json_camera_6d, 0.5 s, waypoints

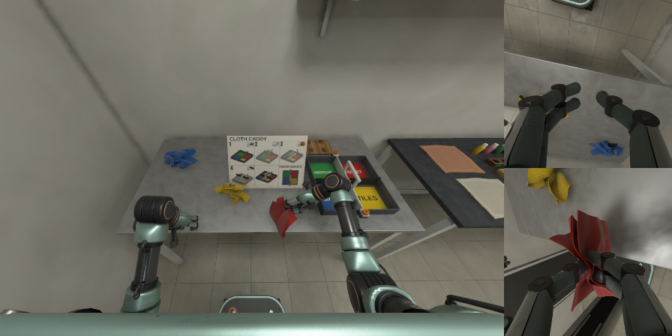R 153 179 730, -64 52 57, 77 41 49, 0, tips 0 -8 145, 12 7 147, -12 8 146. L -247 220 636, 0 49 87, -98 15 -8, 20, tips 0 19 146, 12 -18 146, -12 -18 146. Base. Head 0 49. Camera 1610, 0 -66 -75
{"right": {"position": [0.153, 0.179, 0.730], "rotation": [-0.018, -0.751, 0.660, 0.772, 0.410, 0.487], "gripper": 0.000, "thumb": [0.000, -0.008, 0.145], "index": [0.012, 0.007, 0.147], "middle": [-0.012, 0.008, 0.146]}, "left": {"position": [-0.247, 0.220, 0.636], "rotation": [0.173, 0.859, -0.483, -0.985, 0.152, -0.083], "gripper": 0.020, "thumb": [0.000, 0.019, 0.146], "index": [0.012, -0.018, 0.146], "middle": [-0.012, -0.018, 0.146]}, "base": [0.000, 0.000, 0.000], "head": [0.000, 0.849]}

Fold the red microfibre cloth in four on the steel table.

{"right": {"position": [0.154, 0.185, 0.742], "rotation": [-0.011, -0.754, 0.656, 0.649, 0.494, 0.579], "gripper": 0.000, "thumb": [0.000, -0.003, 0.143], "index": [0.012, 0.001, 0.145], "middle": [-0.012, 0.005, 0.145]}, "left": {"position": [-0.247, 0.221, 0.636], "rotation": [0.173, 0.858, -0.483, -0.985, 0.152, -0.082], "gripper": 0.020, "thumb": [0.000, 0.019, 0.145], "index": [0.012, -0.018, 0.146], "middle": [-0.012, -0.018, 0.146]}, "base": [0.000, 0.000, 0.000], "head": [0.000, 0.849]}
